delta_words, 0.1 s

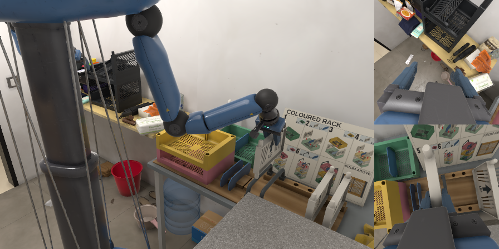R 329 572 1014, 30 88 36, 78 0 -63, 26. L -588 452 1606, 5 76 64, 100 0 -8, 94. Base. Camera 1624, 0 45 89, 100 0 0

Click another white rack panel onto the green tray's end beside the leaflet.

R left 19 up 13 away 46 tipaway 0 close 26 L right 0 tipaway 0 B500500500
